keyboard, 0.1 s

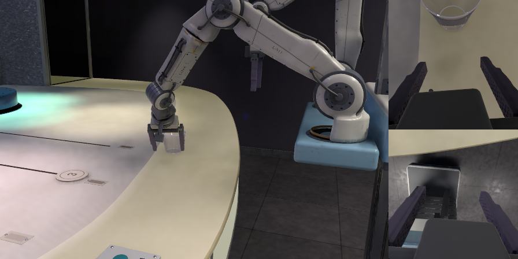R 214 166 1240, 0 100 0, 34 0 94, 80. L -82 358 1140, 5 81 59, 100 -3 -4, 80. Camera 1359, 0 25 97, 100 -1 0

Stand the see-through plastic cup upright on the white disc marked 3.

L> d1 f1 w6
